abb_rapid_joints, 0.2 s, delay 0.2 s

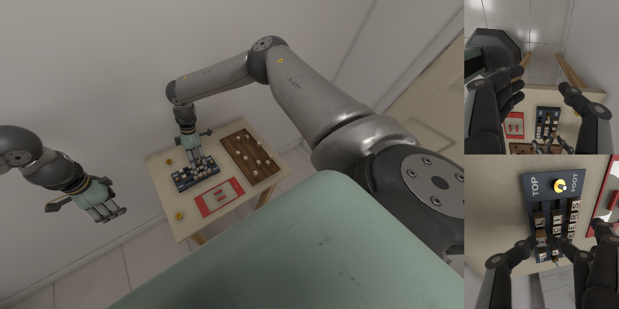R joints 92 18 -119 75 -62 23 -32, 549 -103 868, -21 14 -97, -98 -2 21, 11, tips 0 -15 144, 23 78 145, 0 13 146, -23 85 142. L joints 103 41 -115 114 -71 2 -18, 471 200 948, 0 0 -100, 100 0 0, 52, tips 0 35 145, 23 -34 147, 0 -34 147, -23 -34 147. Torso joints 785. Base. Head -31 56. Camera 117 -37 1499, 48 -29 -83, -52 -85 0
T_ROB_R: MoveAbsJ [91.6,18.2,-118.7,74.9,-62.1,23.0,-31.6], vmax, fine, tool0;
T_ROB_R: g_MoveTo 10.6;
T_ROB_R: Set_thumb [0.0,-15.0,144.2];
T_ROB_R: Set_index [23.0,77.7,144.9];
T_ROB_R: Set_middle [0.0,13.2,145.7];
T_ROB_R: Set_ring [-23.0,85.4,142.3];
T_ROB_L: MoveAbsJ [103.1,40.5,-115.0,114.2,-71.1,2.5,-18.4], vmax, fine, tool0;
T_ROB_L: g_MoveTo 51.8;
T_ROB_L: Set_thumb [0.0,35.4,145.0];
T_ROB_L: Set_index [23.0,-34.1,146.5];
T_ROB_L: Set_middle [0.0,-34.1,146.5];
T_ROB_L: Set_ring [-23.0,-34.1,146.5];
Set_torso [784.7];
Set_base [0.0,0.0,0.0];
Set_head [-31.4,55.7];

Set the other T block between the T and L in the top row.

T_ROB_R: MoveAbsJ [91.1,18.1,-118.8,74.4,-61.8,22.7,-31.6], vmax, fine, tool0;
T_ROB_R: g_MoveTo 0.0;
T_ROB_R: Set_thumb [0.0,-3.9,139.8];
T_ROB_R: Set_index [23.0,78.3,144.6];
T_ROB_R: Set_middle [0.0,-3.7,137.7];
T_ROB_R: Set_ring [-23.0,88.1,140.6];
T_ROB_L: g_MoveTo 51.5;
T_ROB_L: Set_thumb [0.0,34.7,145.2];
T_ROB_L: Set_index [23.0,-34.2,146.5];
T_ROB_L: Set_middle [0.0,-34.2,146.5];
T_ROB_L: Set_ring [-23.0,-34.2,146.5];
Set_base [0.0,0.1,0.0];
